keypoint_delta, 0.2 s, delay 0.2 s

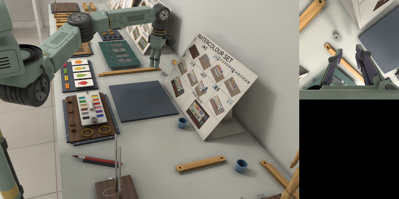R 74 581 1142, 0 100 -1, -36 -1 -93, 38. Base. Camera 667, 4 58 81, 100 -7 0

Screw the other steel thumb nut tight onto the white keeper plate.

R547527525476500505525501498 B500500500
